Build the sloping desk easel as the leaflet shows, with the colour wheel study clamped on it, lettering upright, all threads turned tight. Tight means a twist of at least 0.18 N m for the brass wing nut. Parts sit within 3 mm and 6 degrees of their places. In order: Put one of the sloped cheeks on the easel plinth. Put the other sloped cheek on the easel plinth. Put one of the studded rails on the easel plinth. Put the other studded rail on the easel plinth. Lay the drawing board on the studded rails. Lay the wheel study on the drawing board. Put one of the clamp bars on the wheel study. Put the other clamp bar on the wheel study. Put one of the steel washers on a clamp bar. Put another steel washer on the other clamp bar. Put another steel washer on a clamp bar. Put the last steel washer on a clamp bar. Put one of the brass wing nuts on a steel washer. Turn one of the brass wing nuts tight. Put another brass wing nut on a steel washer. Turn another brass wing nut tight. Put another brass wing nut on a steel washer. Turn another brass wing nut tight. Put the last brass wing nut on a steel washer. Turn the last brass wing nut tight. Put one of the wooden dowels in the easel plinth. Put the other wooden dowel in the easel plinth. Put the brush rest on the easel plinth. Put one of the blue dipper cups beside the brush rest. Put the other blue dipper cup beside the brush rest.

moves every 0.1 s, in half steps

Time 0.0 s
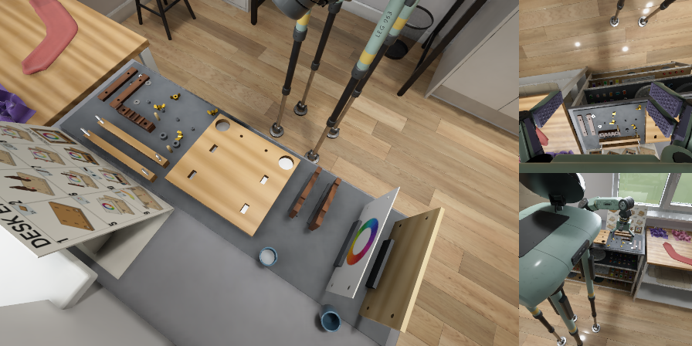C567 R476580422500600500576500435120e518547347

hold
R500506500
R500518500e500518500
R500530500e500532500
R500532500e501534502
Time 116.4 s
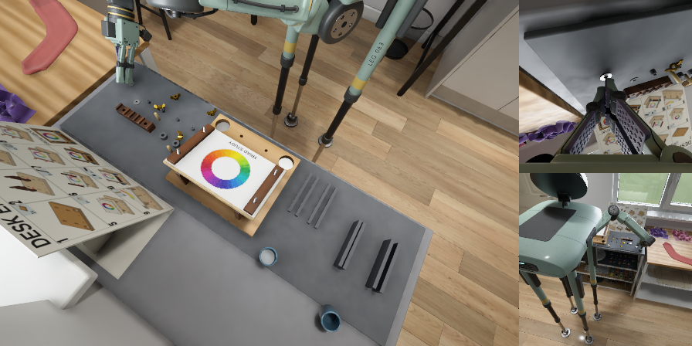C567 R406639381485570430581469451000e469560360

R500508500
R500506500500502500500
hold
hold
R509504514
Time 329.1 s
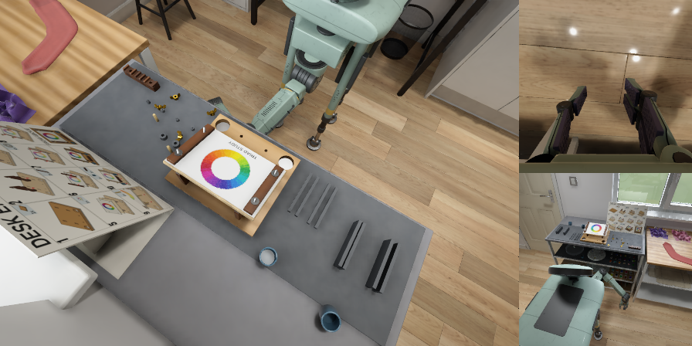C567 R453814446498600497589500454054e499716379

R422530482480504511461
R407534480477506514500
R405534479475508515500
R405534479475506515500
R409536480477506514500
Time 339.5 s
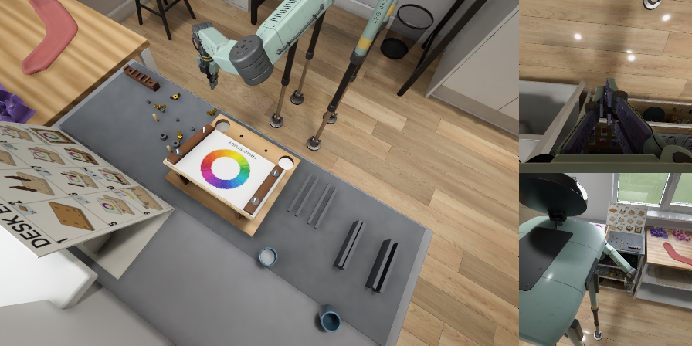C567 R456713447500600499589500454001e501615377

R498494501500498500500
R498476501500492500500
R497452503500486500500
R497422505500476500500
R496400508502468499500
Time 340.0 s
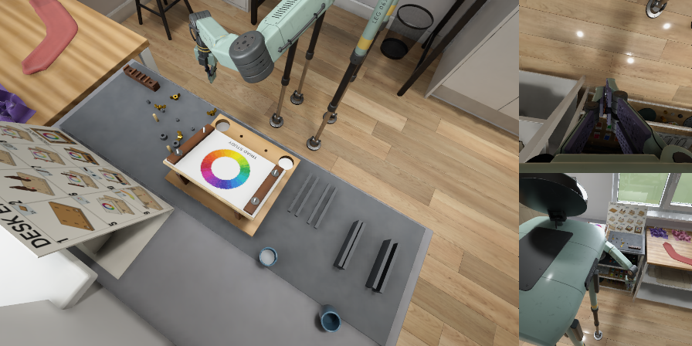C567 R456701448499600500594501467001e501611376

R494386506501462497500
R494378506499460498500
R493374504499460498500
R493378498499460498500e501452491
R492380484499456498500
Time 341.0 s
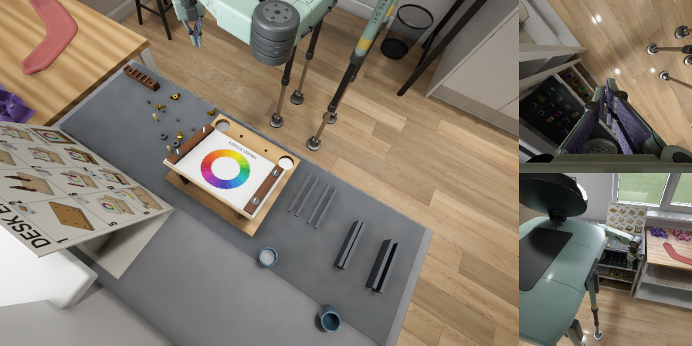C567 R452645430500600501592500540001e512586364

R490454381497464499500
R491462379500468500500e564488470
R493466378500468500500e563492473
R494468380500468500500e553488480
R491466379498468501500e547484484
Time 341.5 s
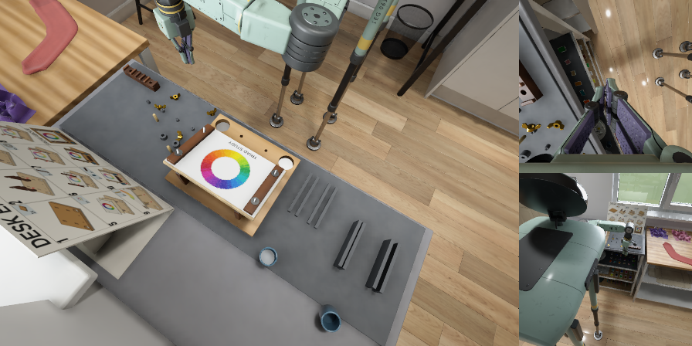C567 R450635398500600501576499565001e529582357

R492468380498470501500
R492466380497468499500
R493466378497468499500
R492466380498468501500
R491468379498468501500
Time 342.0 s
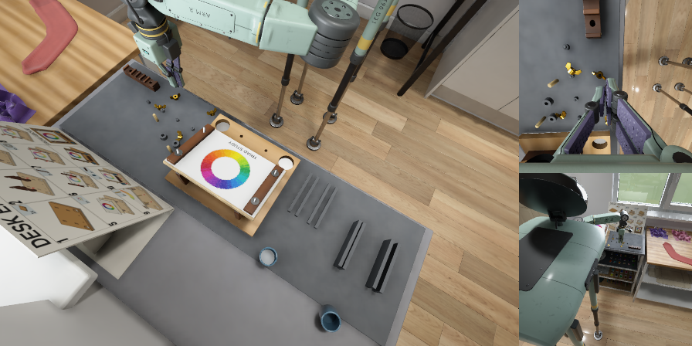C567 R448626366500600501554499584001e537577355

R494478386498470501500
R493492397498474501500
R494520420498480501500
R497546453498488501500
R497554480498494501500
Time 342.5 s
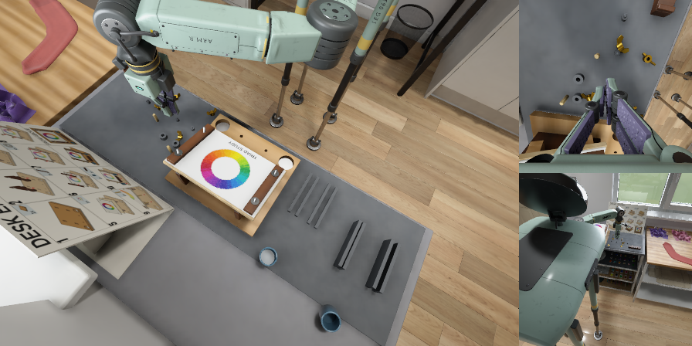C567 R447630346500600501538499593001e536578355

R498542494
R499524503
R501508502
hold
hold
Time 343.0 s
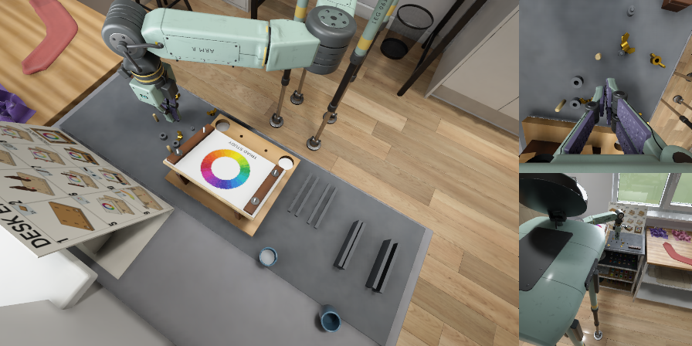C567 R447634346500600500537500593001e537581354

R501510502
R501518502
R501520502
R501514502500502500500
R501510502
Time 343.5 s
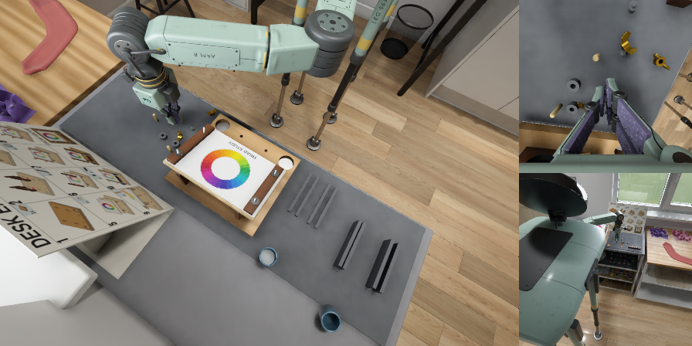C567 R447638346500600500538500593001e537582354

R500506500
R500504500
hold
hold
hold
R500498500500500500510
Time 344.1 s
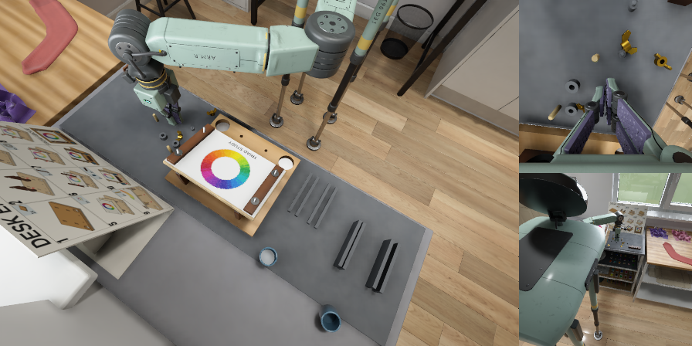C567 R447639346500600500538500593001e537583354

hold
R500498500500500500504
hold
hold
hold
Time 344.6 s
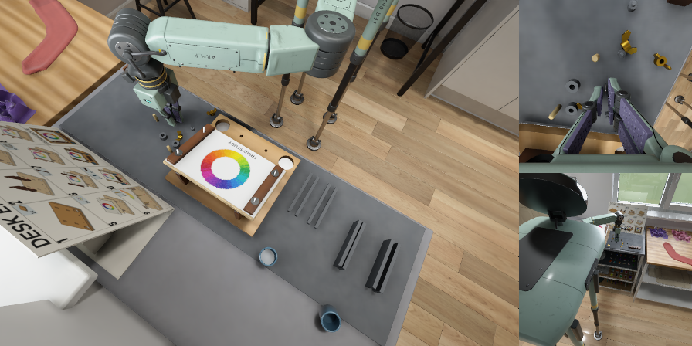C567 R447638346500600500538500593006e537583354

hold
hold
R501500502
R501500504
R501500504
R501498504
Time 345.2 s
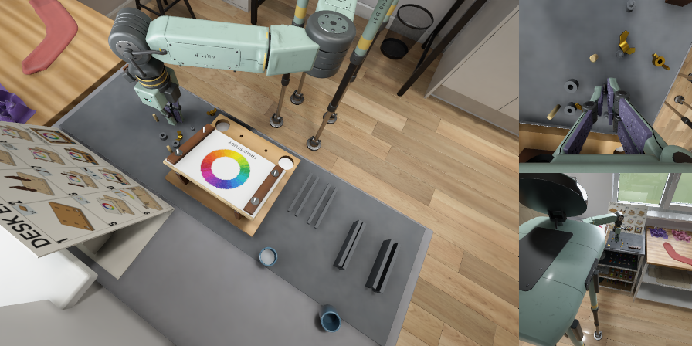C567 R448638347500600500538500593006e538583354

R501498504
R501500504
R501502504
R501502504
R501500504
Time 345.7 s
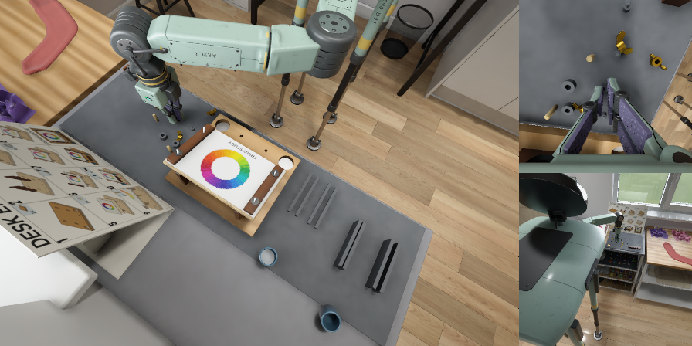C567 R448638348500600500538500593006e538583354

R501500504
hold
hold
hold
R500488500500500500517
R500478500500496500500
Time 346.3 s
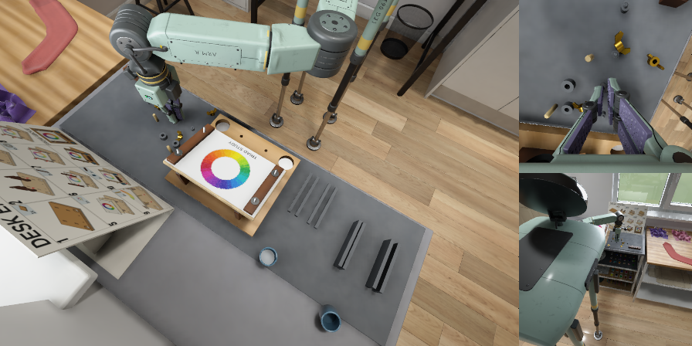C567 R448637348500600500538500593008e538582354

R500478500500484500500
R500488500501466497500
R499492498503442497500
R498492494503422497500e494502502
R497492492503410497500e494500502
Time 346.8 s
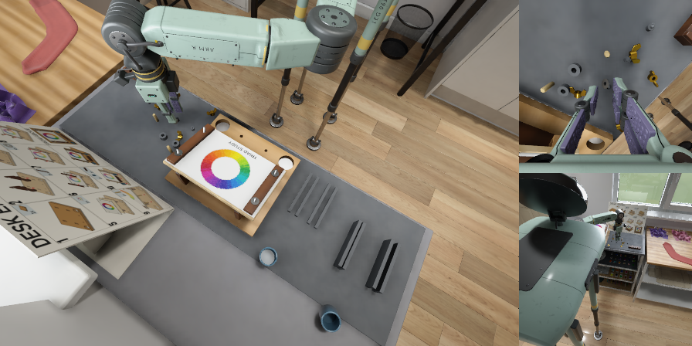C567 R448634347501600503491498600023e537580354

R496494493503406495500
R496496493502404493500
R497500492502402493500
R497504492502408493500
R496508495502418493500
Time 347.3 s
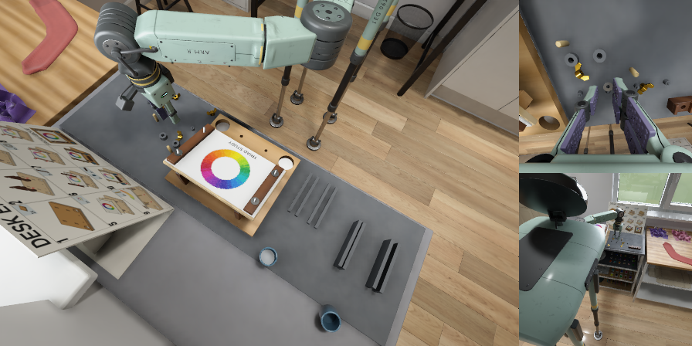C567 R447633345503600507419499558023e534579355

R497510499501440496500
R499512498501464497500
R502510499501482497500
hold
R500500500
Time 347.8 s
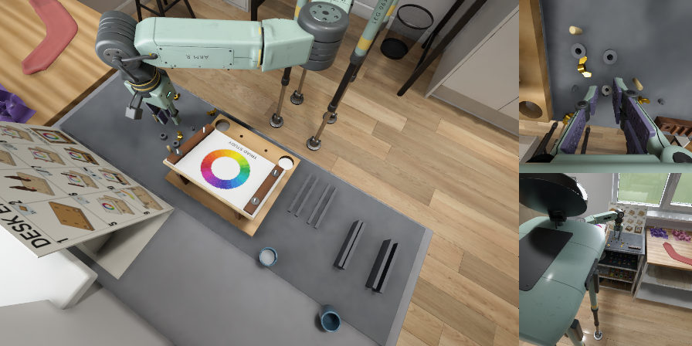C567 R447636345504600509407500537023e533580355

hold
R500500500
R498510501498504501500
R496518501498508501500
R496520501
R498514501
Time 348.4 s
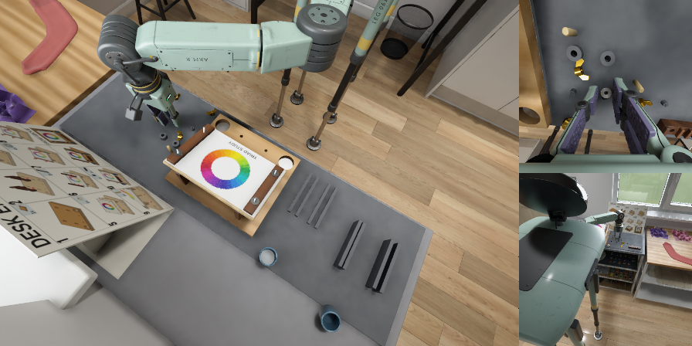C567 R446638345504600508409501541023e533581355

R501512502
R501510502
hold
R500502500
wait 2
R500500500500500500492
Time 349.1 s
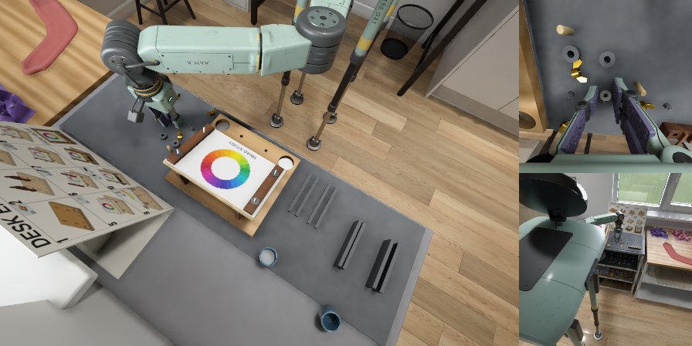C567 R446640346504600508409500541023e533582355

hold
hold
hold
hold
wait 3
R500494500
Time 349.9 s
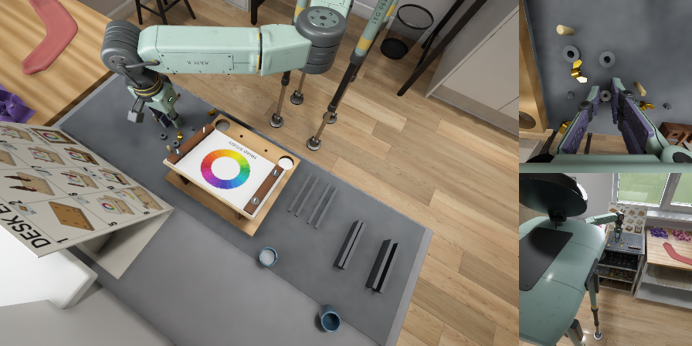C567 R446640346504600508409500541016e533582355

R500486500499500503500
R501482502491500505500
R504486505480500509500
R504490507465500516500
R507492508456500519500
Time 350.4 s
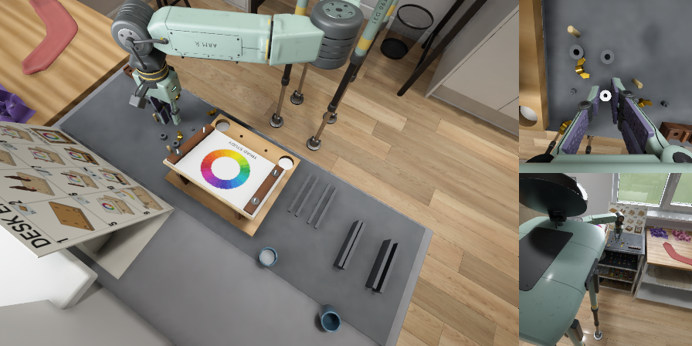C567 R447637347495599489409500541016e539577354

R508492512453500522500e547472495
R506492513451502523500
R506496511460502520500
R504498507471500514500
R501500504484500508500
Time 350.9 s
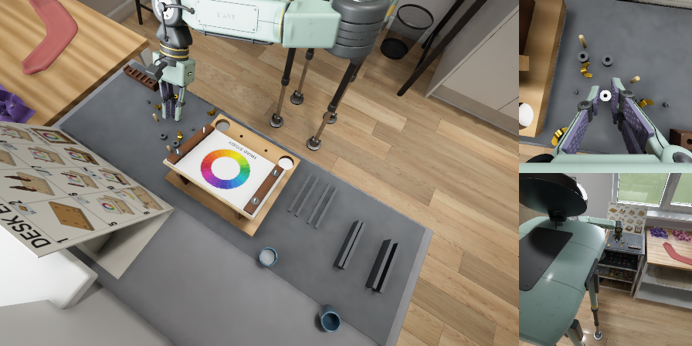C567 R448636349480587455409500541016e548571354

hold
hold
hold
R501508502
R501516502
R501516502
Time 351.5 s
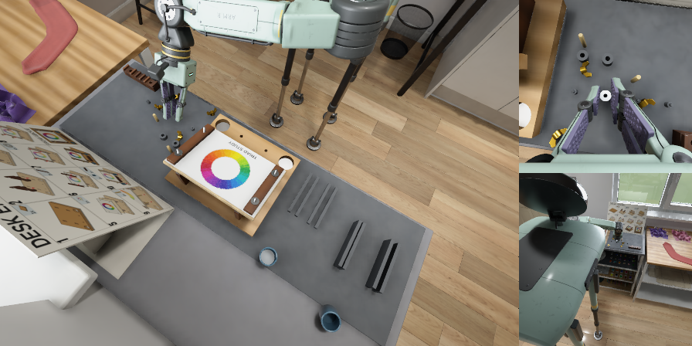C567 R449637349479587455409500541016e547571354

R500512500
hold
hold
hold
R500500500500500500508
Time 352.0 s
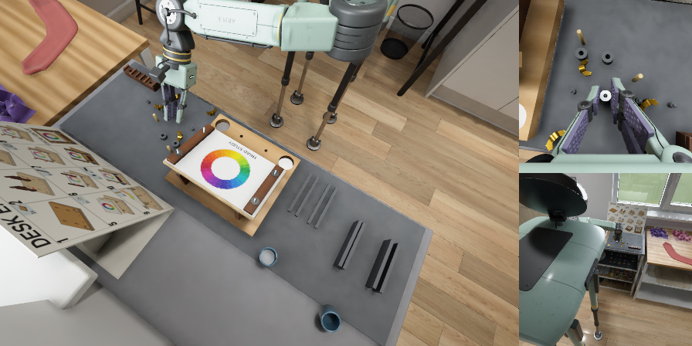C567 R449639349479587455409500541016e547572354

hold
hold
hold
R500500500506500498500
R502502499518500492500
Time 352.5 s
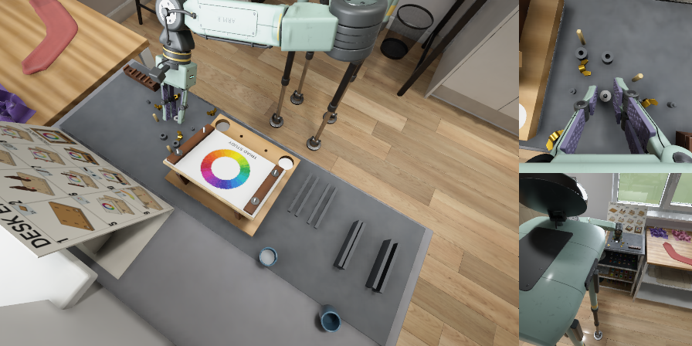C567 R449639350480587456409500541024e547572354

R501504497529500486500
R499502498535500484500
R498502501537500484500
R498502501535500484500
R500502500533500485500
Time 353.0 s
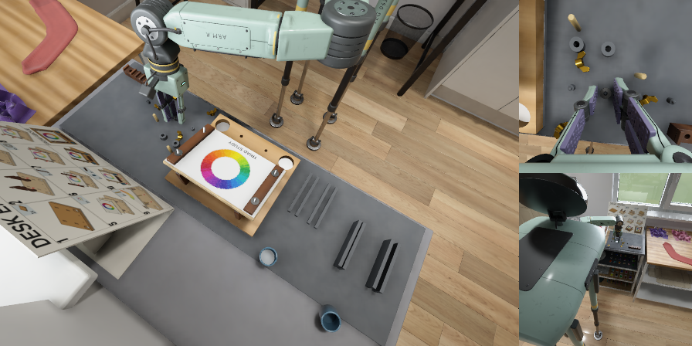C567 R449639349493598484409500541024e543576353

R500502500531500485500
R500502500522500491500
hold
R502500499502500499500
hold
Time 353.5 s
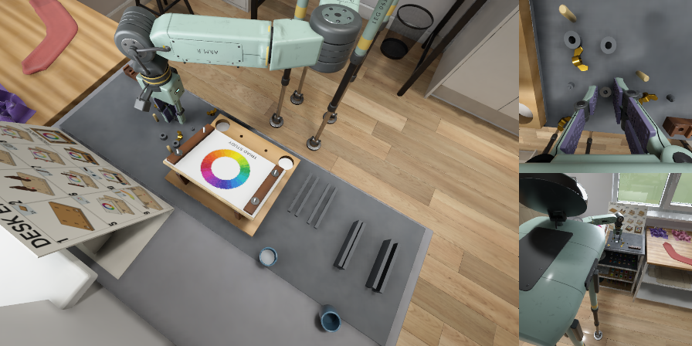C567 R449640349499600500409499541024e539579354

hold
hold
R500500500500500500489
hold
hold
hold
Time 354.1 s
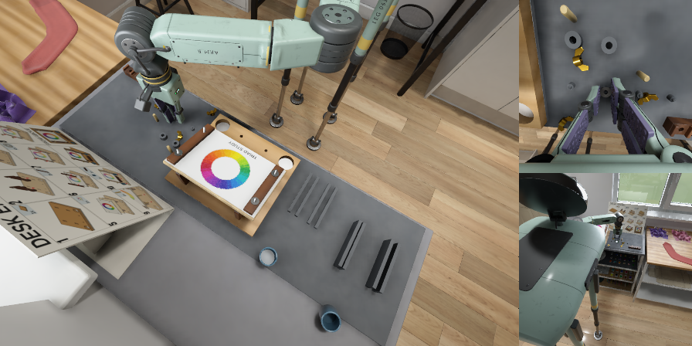C567 R449640349499600500409499541016e539579354

hold
R500494500
R499484498500498500500
R505468496498492501500
R512458492496486501500
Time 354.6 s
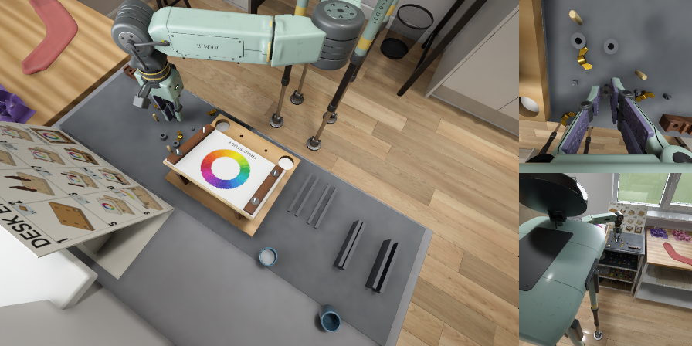C567 R449635349499600499407500538015e540578354

R530446482493474504500
R546440472490462508500
R556436465489452512500
R559434463488448515500
R561436463488446515500
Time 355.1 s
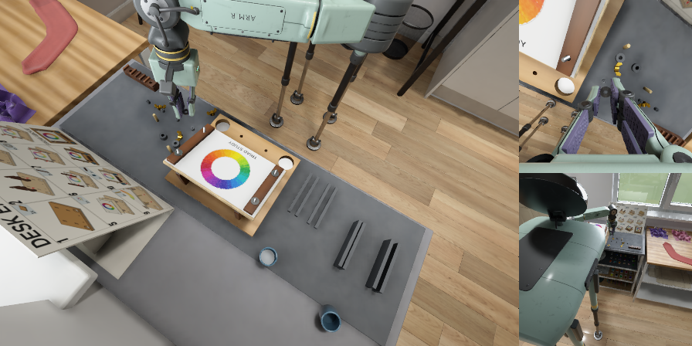C567 R462619341492599488400492500015e555567354

R559436463491448516500
R557440462492454515500
R553448463494462513500e561480511
R535480472497474509500
R515512480499486504500
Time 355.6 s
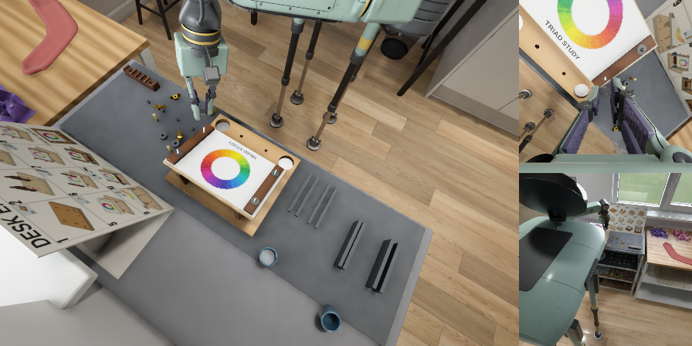C567 R475608332486597478408479468015e572561357

R503520491
hold
R500500500
hold
hold
hold
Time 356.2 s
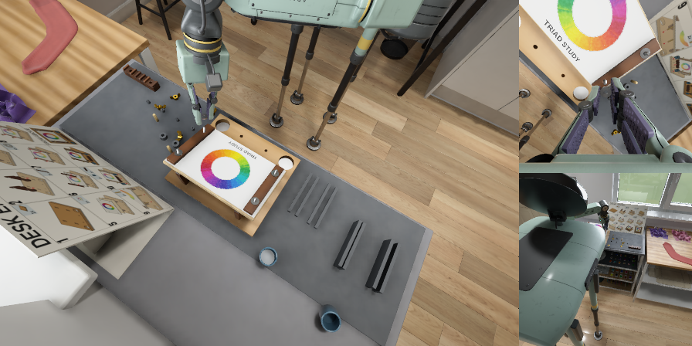C567 R475610331486597478408480467015e572562356

R499514496
R498528494
R497536492
R497530492
R496522495
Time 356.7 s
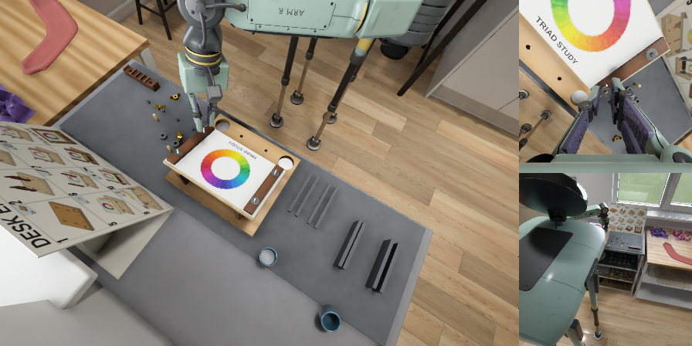C567 R474616330486597478408480467015e572565355

R497514499
R499508498
R499506498
hold
R500502500
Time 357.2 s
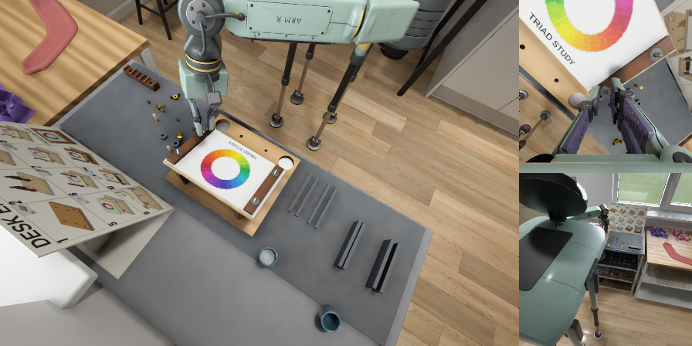C567 R474619330486597478408480467015e572566355

hold
hold
R499508498
R497514497
R497512497
hold
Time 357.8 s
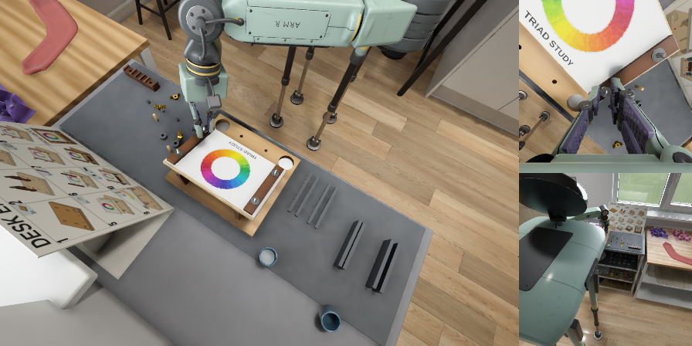C567 R473621329486597478408480467015e571567355

hold
hold
R500500500500500500507
hold
hold
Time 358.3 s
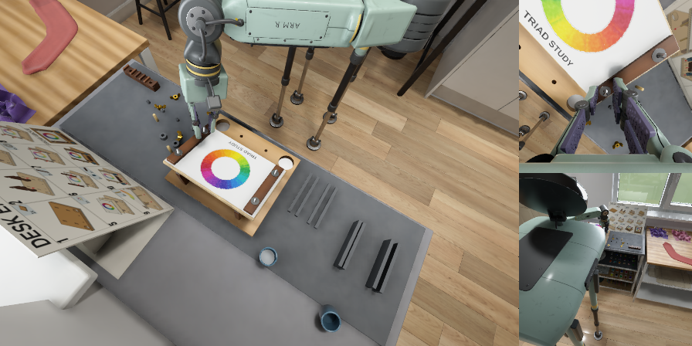C567 R474621329486597478408480467022e571567355

hold
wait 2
R504482505500500500503
R504466513
R502460531499508498500
R496470552500518494500
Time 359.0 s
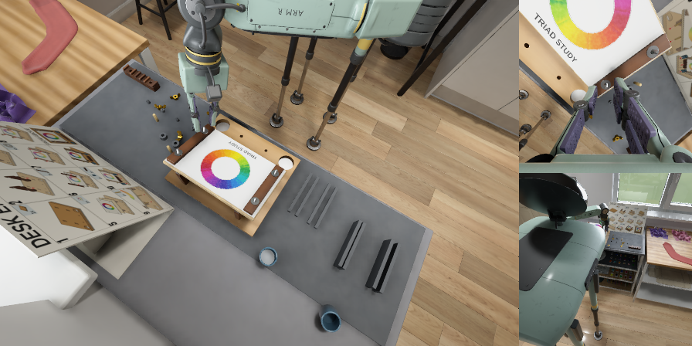C567 R474615332486597478407480469026e572564356

R486492585501534489500
R478508611502546487500
R473518623503556484500
R473520623504562482500
R473522627504568482500
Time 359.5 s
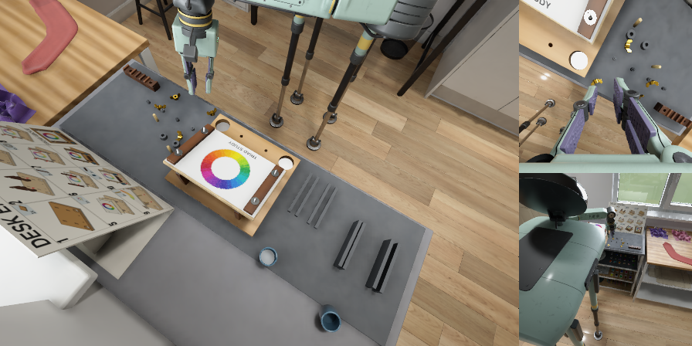C567 R469616360491598485401492511026e564562355

R473520623505570484500e437514496
R472520625508572485500e427520497
R472520625508570487500
R474520625509566489500
R474520625509562491500
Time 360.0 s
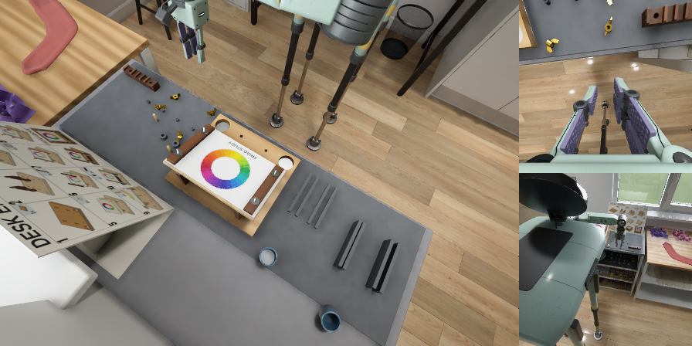C567 R461622393497600494426502567026e544565356

R475518614508552493500
R478516600507540496500
R484514579506528498500
R488510552504516499500
R494504527
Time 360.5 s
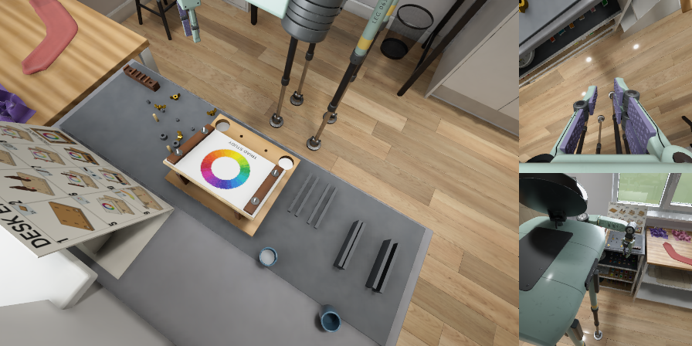C567 R456626416500600499452501588026e527568360

R497500509502502499500
hold
hold
B501500500
B508503500
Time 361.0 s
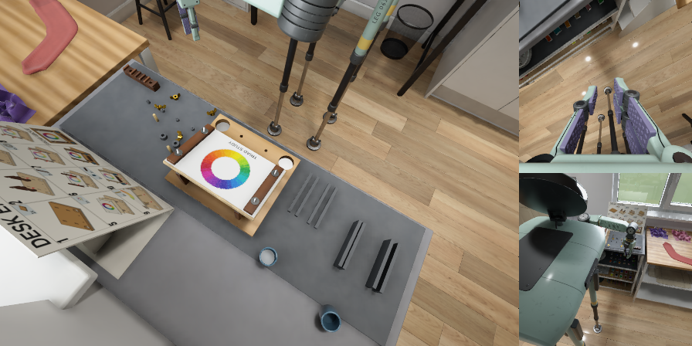C567 R456626417500600500453500588026e526568360

B520508500
B533513500
B545518500
B553521500
B558523500
